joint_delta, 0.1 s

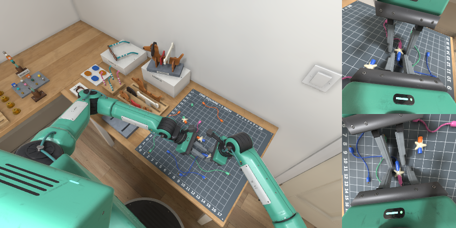R joints 57 33 -68 105 -102 82 -41, 522 -53 823, -10 37 -92, 97 26 0, 43. L joints 55 40 -82 114 -119 31 -2, 511 -22 824, 23 -80 -56, -96 -28 0, 23. Torso joints 591. Base. Camera 183 -135 1637, 41 37 -83, 63 -77 -3

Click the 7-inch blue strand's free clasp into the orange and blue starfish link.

R505509512514517505509500 L522508504516526524499500 B500500500
